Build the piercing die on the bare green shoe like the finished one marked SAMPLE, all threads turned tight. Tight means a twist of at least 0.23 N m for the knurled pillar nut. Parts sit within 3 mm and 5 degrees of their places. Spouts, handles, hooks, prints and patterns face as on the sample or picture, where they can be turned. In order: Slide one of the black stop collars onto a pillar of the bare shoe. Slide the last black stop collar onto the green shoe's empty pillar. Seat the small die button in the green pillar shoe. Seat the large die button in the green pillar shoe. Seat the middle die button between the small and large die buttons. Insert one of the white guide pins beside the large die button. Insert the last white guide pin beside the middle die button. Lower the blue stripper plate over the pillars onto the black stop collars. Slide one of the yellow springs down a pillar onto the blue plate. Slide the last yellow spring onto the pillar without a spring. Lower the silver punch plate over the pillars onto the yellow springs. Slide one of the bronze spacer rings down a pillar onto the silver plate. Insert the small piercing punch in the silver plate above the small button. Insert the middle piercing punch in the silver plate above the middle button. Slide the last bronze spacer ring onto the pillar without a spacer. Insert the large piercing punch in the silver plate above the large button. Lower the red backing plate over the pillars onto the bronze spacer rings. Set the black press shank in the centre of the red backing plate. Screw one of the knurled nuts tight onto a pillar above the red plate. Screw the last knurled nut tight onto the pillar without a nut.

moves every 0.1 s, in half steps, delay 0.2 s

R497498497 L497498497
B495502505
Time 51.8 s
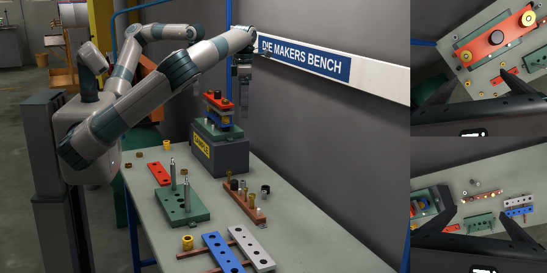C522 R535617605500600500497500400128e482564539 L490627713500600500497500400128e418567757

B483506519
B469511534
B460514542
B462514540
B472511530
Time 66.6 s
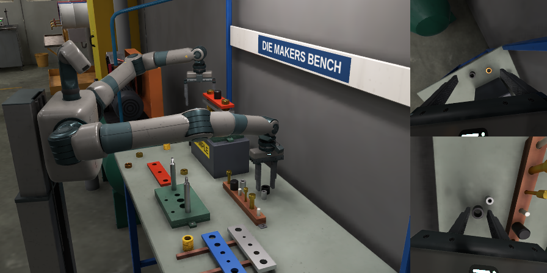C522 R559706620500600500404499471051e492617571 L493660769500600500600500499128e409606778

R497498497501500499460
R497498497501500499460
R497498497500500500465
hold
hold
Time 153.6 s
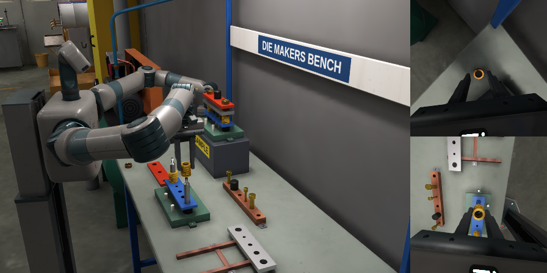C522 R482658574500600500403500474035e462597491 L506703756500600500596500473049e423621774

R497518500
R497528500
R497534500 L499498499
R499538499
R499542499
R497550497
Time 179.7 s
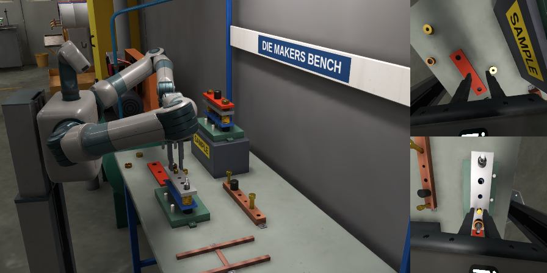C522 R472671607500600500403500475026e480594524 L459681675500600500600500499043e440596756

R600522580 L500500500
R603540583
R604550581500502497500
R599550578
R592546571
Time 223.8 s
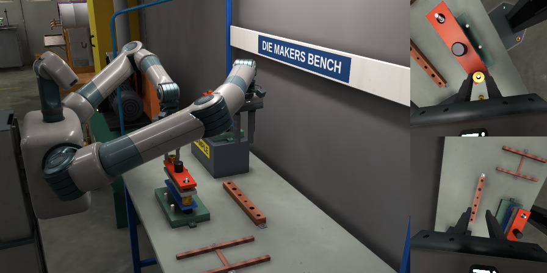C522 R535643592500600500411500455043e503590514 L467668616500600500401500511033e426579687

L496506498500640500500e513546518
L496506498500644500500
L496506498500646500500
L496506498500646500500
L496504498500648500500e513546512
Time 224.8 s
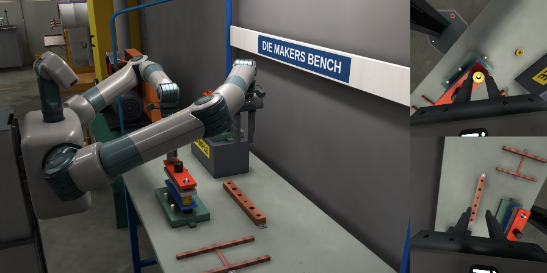C522 R535643592500600500411500455043e503590514 L467668616500600500547500588033e430595693

L496504501500648500500
L496504501501648499500
L496504501501648499500e510538505
L497504500501646499500
L497504500501646499500
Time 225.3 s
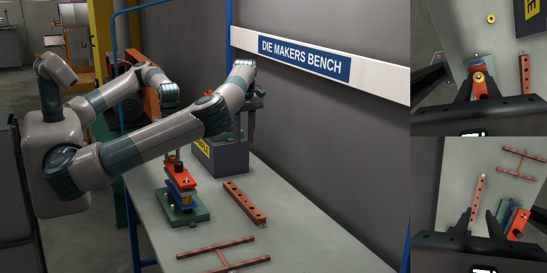C522 R535644592500600500411500455043e503590514 L467669616500600499600500506034e432602694

L497504500501646499500e511536501
L497504500501648499500
L497504500501648499500
L497504500500648500500e508534501
L497504500500648500500
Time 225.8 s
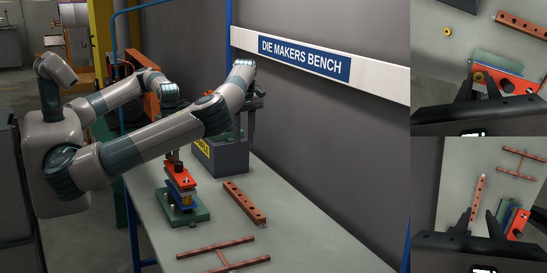C522 R535643592500600500411500455043e503590514 L467669616500600500558500419034e434608694

L497504500500646500500
L497504500500646500500
L497502500500646500500e509532498
L497502500501648499500
L497502500501640499500
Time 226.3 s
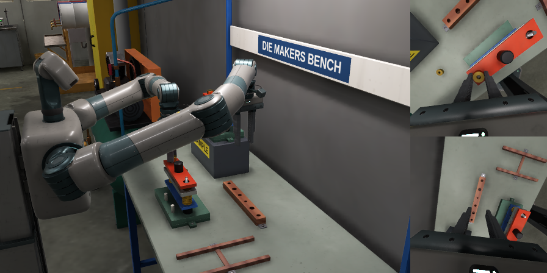C522 R535643592500600500411500455043e503590514 L467669616500600500471500404033e435613694

L497502500501602499500
L497502500500558500500
hold
hold
hold
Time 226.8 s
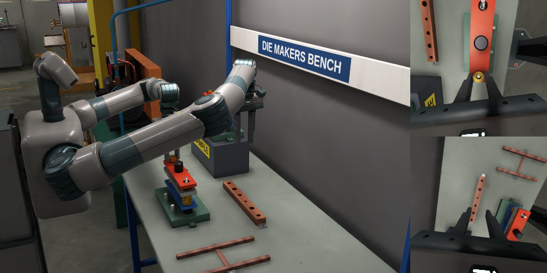C522 R535643592500600500411500455043e503590514 L467669616500600500414500449033e436618694

hold
L497504500501502499510
hold
hold
L499498499500500500500
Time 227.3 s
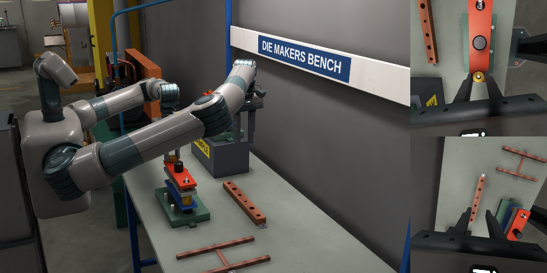C522 R535643592500600500411500455043e503590514 L467669616500600500413500451043e436618694

L497496497500492500500
L497494497500476500500
L497494497500446500500e496482501
L499496499500408500500
L499496499500378500500
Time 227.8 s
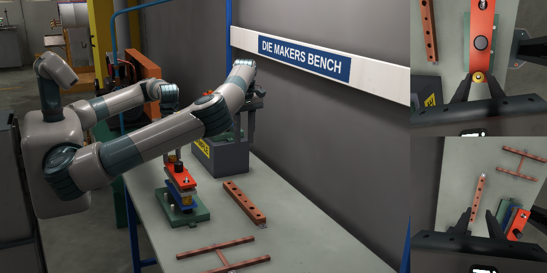C522 R535643592500600499411500455043e503590514 L467669616500600500417500445043e436618694

L499496499500360500500
L499498499500354500500e493472501
L499498499499350499500
L497498500500350500500
L497498500499350499500e490472501
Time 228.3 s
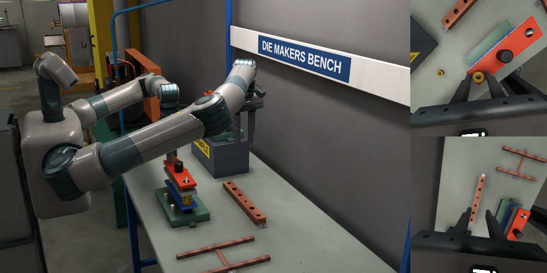C522 R535643592500600500411500455043e503590514 L467669616500600500499500400043e435611694

L497498500500350500500
L499498499499350499500
L499498499500350500500e493472498
L499498499499350499500
L499498499500352500500e492466497
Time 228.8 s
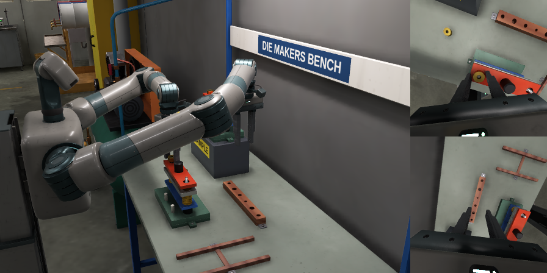C522 R535643592500600499411500455043e503590514 L467669616500600500586500449043e433605694

L497500497499352499500
L499498499500350500500
L497498497500350500500e490468498
L497498500500350500500
L499498499499350499500
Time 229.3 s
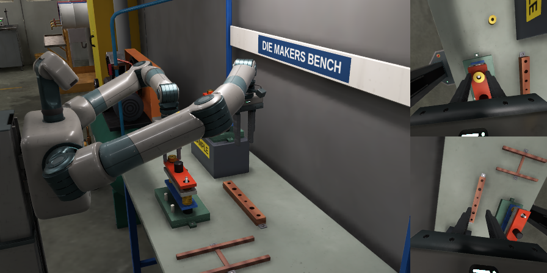C522 R535643592500600499411500455043e503590514 L467669616500600500587500549043e431598693

L499498499499350499500e489466494
L499498499500350500500
L499498499500352500500
L499498499500352500500e491462490
L499498499500350500500
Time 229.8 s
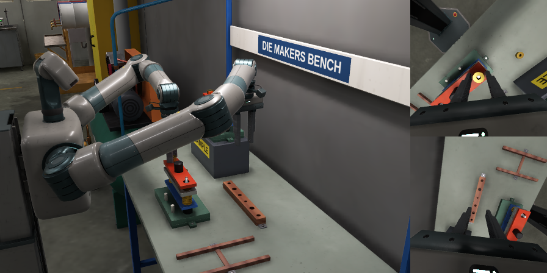C522 R535643592500600499411500455043e503590514 L467669616500600500502500600043e429591692

L497498500500350500500
L496498498500350500500
L497498500500350500500e490458482
L499498499500376500500
L499498499500420500500
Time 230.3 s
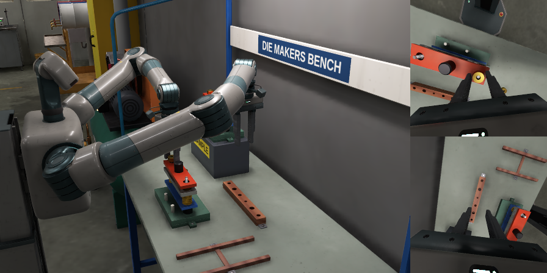C522 R535643592500600499411500455043e503590514 L467669616500600500414500552043e427583689

hold
hold
L499498499501496499460
L499498499501500499460
L497498500500500500465
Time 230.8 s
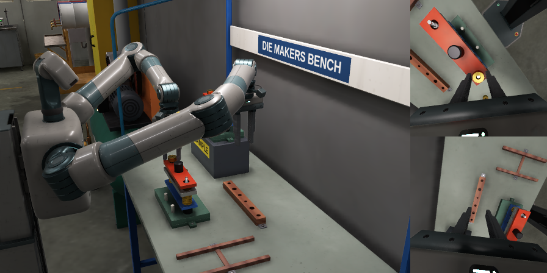C522 R535643592500600499411500455043e503590514 L467669616500600500402500519035e426579688

hold
L496498498500524500500
L496498498500566500500
L496498498500606500500
L496498498500630500500
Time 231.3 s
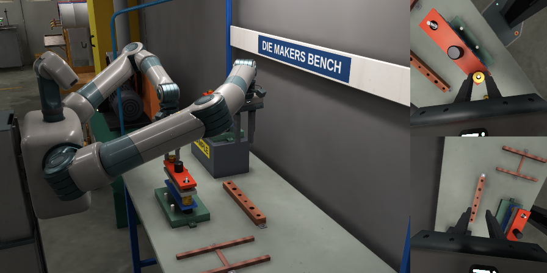C522 R535644592500600500411500455043e503590514 L467669616500600500405500530033e426580688

L496498498500640500500e512542513
L496498498500642500500
L496498498500644500500
L496498498500644500500
L496498498500644500500e512540511
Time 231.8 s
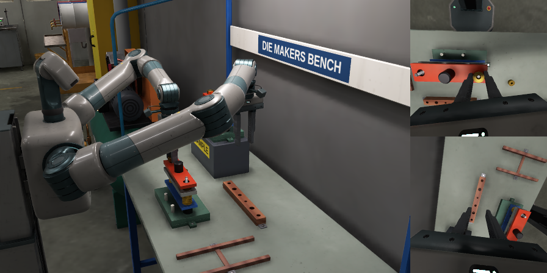C522 R535644592500600500411500455043e503590514 L467669616500600500459500591033e428587690

L496498498500644500500
L496498498500644500500
L496498498500644500500e511536506
L496498498500644500500
L496498498500644500500
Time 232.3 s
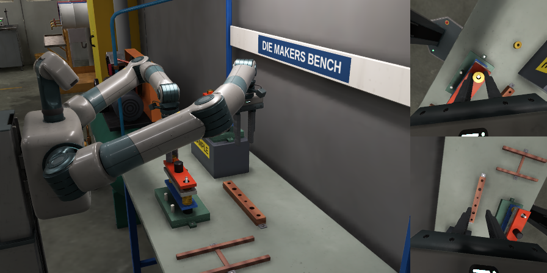C522 R535643592500600500411500455043e503590514 L467669616500600500562500579033e430596693

L496498498500644500500
L496496498500644500500e510536505
L496496498500644500500
L496496498500644500500
L496496498500644500500e508532503
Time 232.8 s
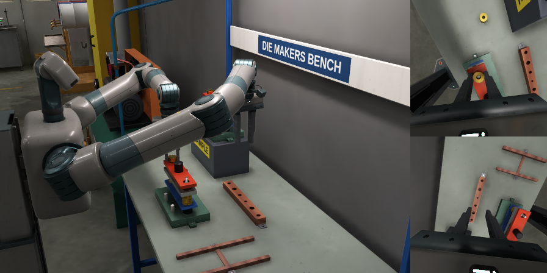C522 R535644592500600500411500455043e503590514 L467669616500600500600500501033e432601693

L496496498500644500500
L496496498500644500500
L496496498500644500500e508532501
L496496498500644500500
L496496498500644500500
